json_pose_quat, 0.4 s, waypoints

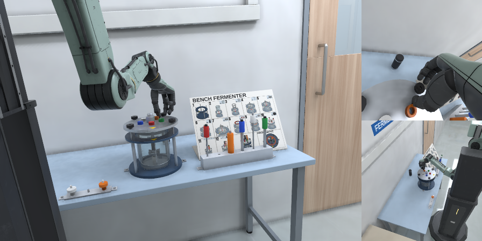R 300 514 219, 0 0 -100, 68 73 0, 43, tips 20 25 148, 31 87 149, 8 87 149, -13 48 77. Base. Camera 195 -532 439, 17 96 -24, 98 -19 -8
{"arm": {"position": [0.300, 0.514, 0.219], "rotation": [0.001, -0.365, -0.931, -0.001], "gripper": 0.043, "thumb": [0.020, 0.025, 0.148], "index": [0.031, 0.087, 0.149], "middle": [0.008, 0.087, 0.149], "ring": [-0.013, 0.048, 0.077]}, "base": [0.000, 0.000, 0.000]}

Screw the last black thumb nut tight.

{"arm": {"position": [0.299, 0.514, 0.226], "gripper": 0.042, "thumb": [0.020, 0.026, 0.149], "index": [0.031, 0.086, 0.149], "ring": [-0.013, 0.048, 0.080]}, "base": [0.000, 0.000, -0.001]}
